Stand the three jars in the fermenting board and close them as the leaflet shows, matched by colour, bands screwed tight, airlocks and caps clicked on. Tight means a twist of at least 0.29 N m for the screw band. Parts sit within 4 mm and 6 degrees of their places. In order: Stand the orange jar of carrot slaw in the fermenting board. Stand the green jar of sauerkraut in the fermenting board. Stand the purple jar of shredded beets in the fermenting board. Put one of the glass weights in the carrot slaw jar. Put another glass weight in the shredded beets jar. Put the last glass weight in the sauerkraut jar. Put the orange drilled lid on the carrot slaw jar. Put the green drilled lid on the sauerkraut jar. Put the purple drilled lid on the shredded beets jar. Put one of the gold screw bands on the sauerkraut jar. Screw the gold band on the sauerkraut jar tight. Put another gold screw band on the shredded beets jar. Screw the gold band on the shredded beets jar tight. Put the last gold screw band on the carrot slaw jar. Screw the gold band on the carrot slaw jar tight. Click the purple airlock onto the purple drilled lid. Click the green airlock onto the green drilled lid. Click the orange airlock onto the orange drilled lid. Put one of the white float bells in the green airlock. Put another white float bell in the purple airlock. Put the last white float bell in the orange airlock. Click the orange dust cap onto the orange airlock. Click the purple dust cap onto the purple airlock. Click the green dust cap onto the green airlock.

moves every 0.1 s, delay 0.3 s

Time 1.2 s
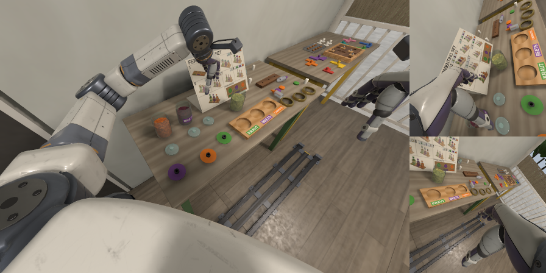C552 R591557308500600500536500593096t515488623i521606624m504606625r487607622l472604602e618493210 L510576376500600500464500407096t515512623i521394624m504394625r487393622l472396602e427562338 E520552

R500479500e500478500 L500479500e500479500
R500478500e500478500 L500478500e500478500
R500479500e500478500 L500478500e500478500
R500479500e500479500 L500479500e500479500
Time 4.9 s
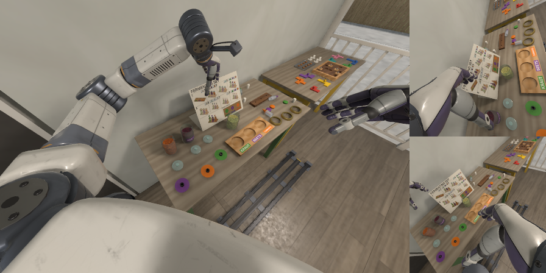C552 R570552306420556522548537579096t515488623i521606624m504606625r487607622l472604602e626507199 L510578376500600500464500407096t515512623i521394624m504394625r487393622l472396602e426564337 E520552

R503460506496520559500e512535485
R514459507494521562500e511537487
R526461508492521566500e510539488
R537464509489520570500
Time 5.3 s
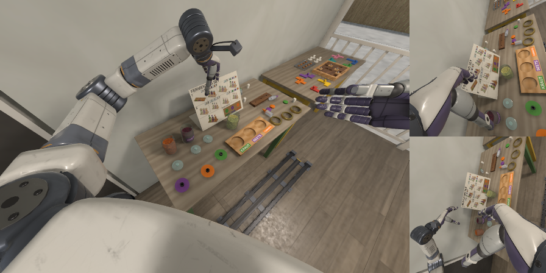C552 R567536309410497543531566568096t515488623i521606624m504606625r487607622l472604602e630519193 L510578376500600500464500407096t515512623i521394624m504394625r487393622l472396602e426564337 E520552

R548470510487518574500
R553478509485515577500
R553487508485512577500
R548494507485508575500
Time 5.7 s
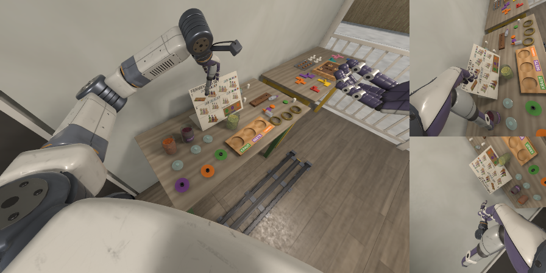C552 R586518314470435570466576555096t515488623i521606624m504606625r487607622l472604602e634534189 L510578376500600500464500407096t515512623i521394624m504394625r487393622l472396602e426564337 E520552

R542500506486505574500
R535505505488502572500e504522508
R527508505489501569500e505521509
R520511505489500569500e504519512 Le499498500
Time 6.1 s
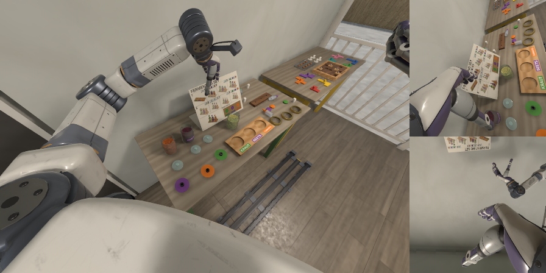C552 R607517316539458582417521551096t515488623i521606624m504606625r487607622l472604602e636547189 L510578376500600500464500407096t515512623i521394624m504394625r487393622l472396602e426564337 E520552

R512515506488499569500e505519516
R505519507487500568500e505519520
R498523508485501563500e505516522
R492526509483503555500e505511525
